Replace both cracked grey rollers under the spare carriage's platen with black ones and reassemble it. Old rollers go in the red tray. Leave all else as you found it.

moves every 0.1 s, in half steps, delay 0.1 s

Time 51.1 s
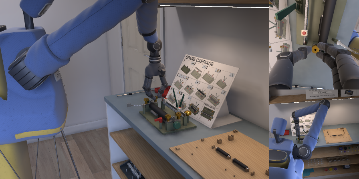C517 R523625622500600500419500441014t500481676i515519678m485517678e509489525

R498498500500398500500e487480510
R498498500500398500500
R496498501500396498500e484474516
R498498500500396498500
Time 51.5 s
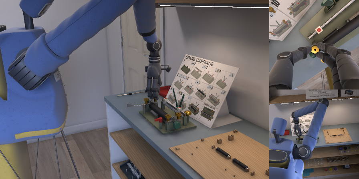C517 R522625622500600500480500402013t500481676i515518677m485516677e506484527

R498496500500396498500t500507497m500497499
R498498500500398500500e486478514
R498498500500396500500
R498496500500396498500
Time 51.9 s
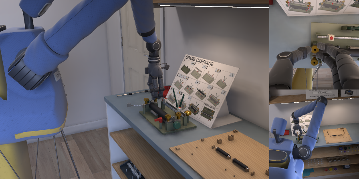C517 R522625622500600500543500410014t500481676i515518677m485516677e503480530

R498498500500396498500e482478515
R498498500500398498500t500506498i500497499
R498496500500398500500t500502500i500499500m500499500e480476517
R498496500500398500500t500499500i500501500m500501500
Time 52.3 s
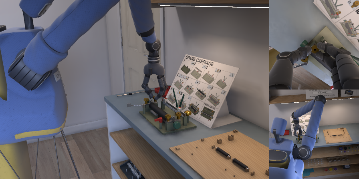C517 R521625622500600500593500463014t500481676i515518677m485516677e499475533

R498496500500424500500t500498500i500502500m500503500
R498498500500462500500t500497500i500503500m500504500
Ri500503500
Rt500498500i500501500
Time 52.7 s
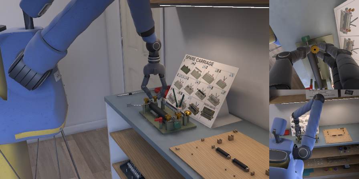C517 R522625621500600500600500507020t500477677i515521678m485519677e496471536

R496498503i500501500m500503500
R496496503500526500500i500501500
R497496505500566500500t500499500e512514488
R499494504500592500500
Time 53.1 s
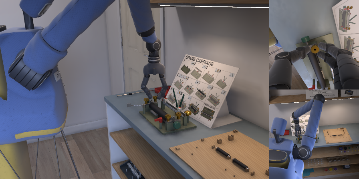C517 R521625622500600500599500486023t500476677i515522678m485522677e497472535

R499494504500600500500m500501501
R498494502500602500500e521526481
R498496502500602500500i500501500
R499498504500600500500
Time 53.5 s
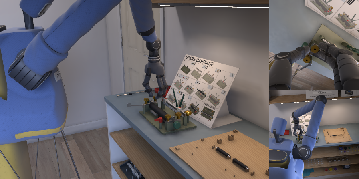C517 R522624622500600500565500424025t500476677i515522678m485523678e501477531

R501498504500600500500e520528487
R502498502500602500500
R500498502498602500500
R500498502500600500500e516528488
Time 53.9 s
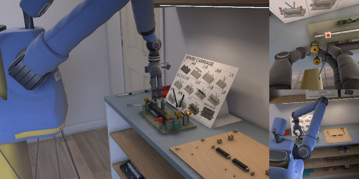C517 R522624622500600500507500400025t500476677i515523678m485523678e504481528

R500498500500602500500
R500498500500602500500e516526486
R500498500500600500500
R500498500500600500500e517526489
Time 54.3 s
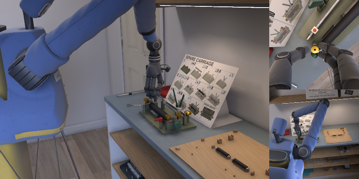C517 R523624622501600500431500427025t500476677i515523678m485523678e508488525

R500498500500600502500
R498498500500602502500e514526488
R498500498500602500500
R498498498498600500500
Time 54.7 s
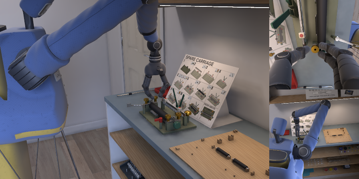C517 R523624621500600500400500492025t500476677i515523678m485523678e511492522

R496498501500600500500e515526490
R496498499500602500500
R496496501500602500500e511522490
R498498498500600502500
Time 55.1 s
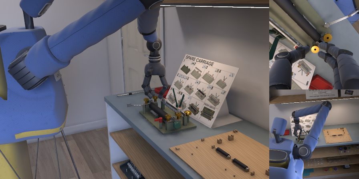C517 R523624621501600500415500553025t500476677i515523678m485523678e513496520

R496500501500600502500e511524490
R496500501500600500500
R496500501498600500500
R494502501500602500500t500505500i500496500m500494500e513528492
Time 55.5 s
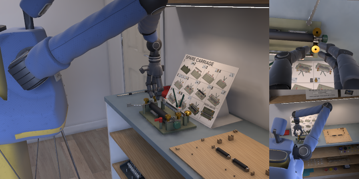C517 R522625621500600500480500598025t500476677i515523678m485523678e515502518

R494502501500602500500
R494502503500598500500t500505500e511524494
R496500503500568500500t500501499i500501500m500499499
R498500500500530500500t500503498i500499499m500497498
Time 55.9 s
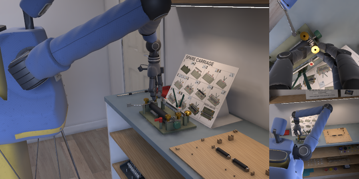C517 R522625621500600500540500592017t500480677i515520678m485519679e517505517

Rt500505498i500496499m500495498
Rt500506498i500494498
R498496502500496500500
R498496502500468500500t500505498i500494498m500496498
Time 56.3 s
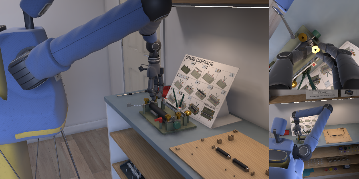C517 R522626621500600500545500590014t500482676i515520677m485517678e517506517

R500496502500428500500m500496499e494488503
R500496502500404500500
R500496502500400498500e491480505
R498498502500400498500
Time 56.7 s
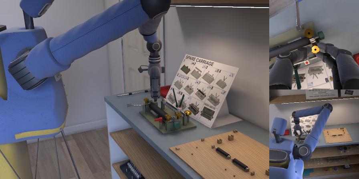C517 R522626621500600500486500599014t500482676i515520677m485517678e516503518

R498496502500400498500e491480507
R498496502498398500500
R498496502498398500500e491480509
R498498502500398500500
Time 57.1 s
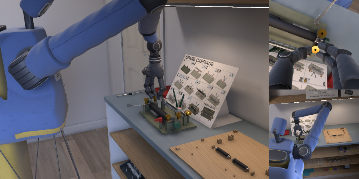C517 R523626621500600500424500565014t500482676i515519677m485517678e514498520

R498496502500400498500e489480506
R498498500500398498500
R496498503500400500500e490478512
R496496503500398500500
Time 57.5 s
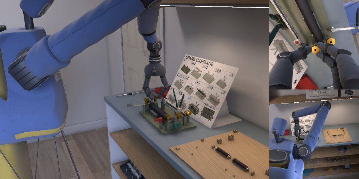C517 R523626622500600500400500507014t500482676i515519677m485517678e512495521

R496496501500398498500e488476512
R496498501500398498500
R496496501500400498500e486478514
R498498500500400500500
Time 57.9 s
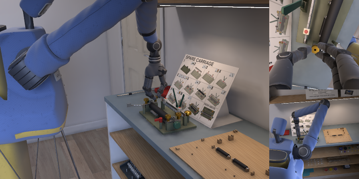C517 R523626622500600500421500439014t500481676i515519677m485516678e510490524

R496498503500400500500
R496498503500398498500e486478516
R496498503500398498500
R496496501500398498500e484476516
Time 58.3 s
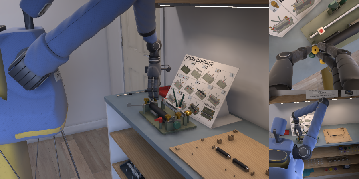C517 R522625622500600500491500400013t500482676i515519677m485516678e506483528

R496498501500400500500
R496498501500398500500e484478514
R496498501500400498500
R496496501500400498500
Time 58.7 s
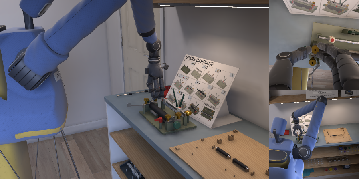C517 R522625622500600500560500420013t500482676i515519677m485516678e502478531

R496498499500398500500e484478514
R496498501500400500500
R496496501500400498500
R498496498500406498500e484480514
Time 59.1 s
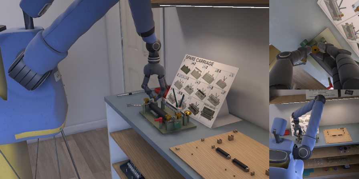C517 R521625622500600500598500480013t500482676i515519677m485516678e498473535

R498498500500438500500
hold
hold
Rt500504499m500498500
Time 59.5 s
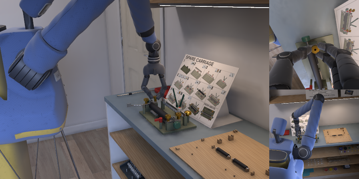C517 R521625621500600500600500507013t500482675i515519677m485516678e496471536

Rt500503500i500497499m500499500
R496494501t500502500
R498490500i500498499
R498490500m500500499
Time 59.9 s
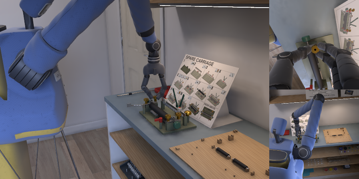C517 R521625621500600500600500507014t500481676i515519677m485517678e496471536

R498490502
hold
Rt500502499m500499500
hold
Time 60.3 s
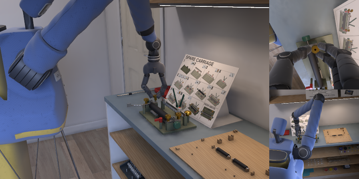C517 R521624621500600500600500507015t500481676i515519677m485517677e496470535

hold
R495482505
R492470511500504500500
R482474529500514500500
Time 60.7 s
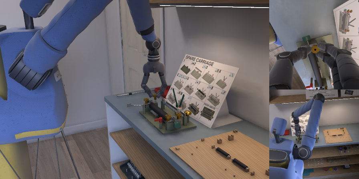C517 R521621622500600500600500506015t500481676i515519677m485517678e494469535

R472488544500522500500
R462496560500530500500t500503499e509508545
R458496571500536500500i500497499e508508553
R454498575500538500500e510512557
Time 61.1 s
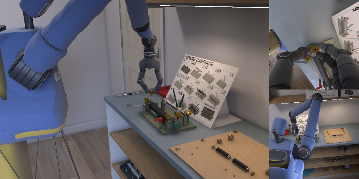C517 R514620634500600500599500485015t500481676i515519677m485517678e495469543

R454498575500538500500e512516555
R454498575500536500500e512518555
R454498573500536500500e510518555
R454498573502538500500e506516556
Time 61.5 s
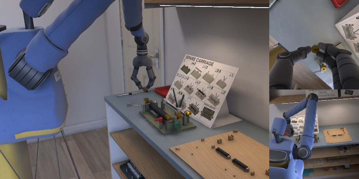C517 R506620647500600499593499463015t500481676i515519677m485517678e496471553

R454498575502538500500
R454498575500536500500
R454498575500536502500
R458502571502536502500
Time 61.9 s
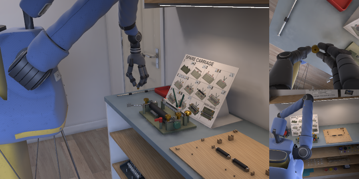C517 R497620662500600499579499439015t500481676i515519677m485517678e497474566

R463506562502534500500
R469514549500528500500
R477524536500518500500
R485550522500510500500e513534536
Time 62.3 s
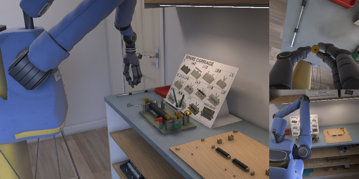C517 R490623675500600500563500422015t500481676i515519677m485517678e498481579

R492570513e520542538
R495570507
R496560503
R498540500
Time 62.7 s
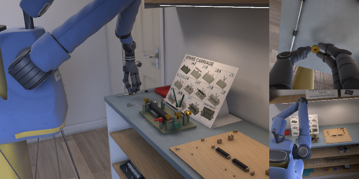C517 R489637677500600499562500421015t500481676i515519677m485517678e502489586

R498522498t500502499i500498499
R498508500t500501500i500499500m500499500
Rt500499500i500501500m500501500
Rt500498500i500502500m500502500
